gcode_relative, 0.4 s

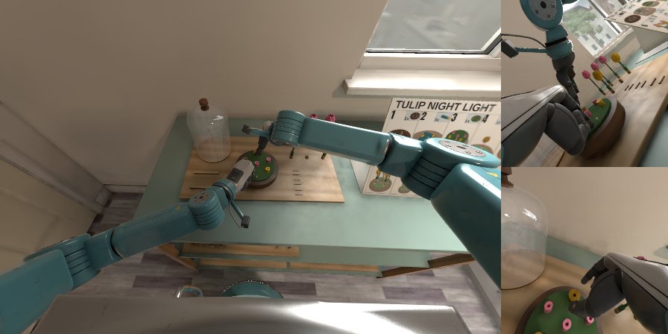R 569 -19 89, 5 33 -94, 98 -21 -3, 25, tips 15 18 125, 15 72 125, 6 44 74. L 477 7 54, 50 -24 -84, -76 35 -55, 0, tips 21 -44 80, 18 -43 122, 6 -43 74. Base. Camera 142 2 549, 59 1 -80, 2 -100 0

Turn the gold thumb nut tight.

T1 G91 G1 X0.0 Y-1.6 Z-3.0 A7.4 B-1.9 C2.9 S14.2
T1 M100 (thumb) 0.4 6.5 1.1
T1 M100 (index) 0.0 1.1 1.1
T1 M100 (middle) 0.4 -0.4 0.1
